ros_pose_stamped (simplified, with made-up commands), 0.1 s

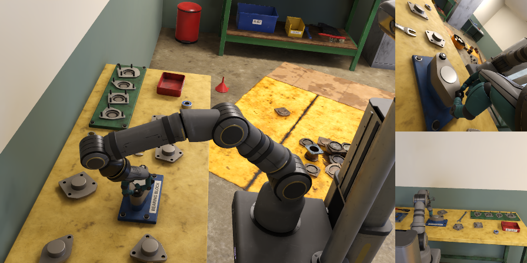R 460 48 68, -3 -2 -100, -87 -50 3, 10, tips 14 23 90, 14 56 91, 5 36 62. Base. Camera 355 809 836, -4 -81 -58, -99 -3 11
pose: {position: {x: 0.4600, y: 0.0481, z: 0.0679}, orientation: {x: 0.865, y: -0.502, z: -0.009, w: 0.015}}
gripper: {position: 0.0102}
thumb: {thumb_x: 0.0144, thumb_y: 0.0233, thumb_z: 0.0902}
index: {index_x: 0.0144, index_y: 0.0557, index_z: 0.0911}
middle: {middle_x: 0.0055, middle_y: 0.0363, middle_z: 0.0621}
base: {forward: 0.0000, left: 0.0000, turn_left: 0.000}

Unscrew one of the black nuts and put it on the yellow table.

pose: {position: {x: 0.4601, y: 0.0480, z: 0.0679}, orientation: {x: 0.865, y: -0.501, z: -0.009, w: 0.015}}
gripper: {position: 0.0066}
thumb: {thumb_x: 0.0143, thumb_y: 0.0253, thumb_z: 0.0902}
index: {index_x: 0.0144, index_y: 0.0518, index_z: 0.0911}
middle: {middle_x: 0.0055, middle_y: 0.0363, middle_z: 0.0619}
base: {forward: 0.0001, left: -0.0001, turn_left: 0.000}
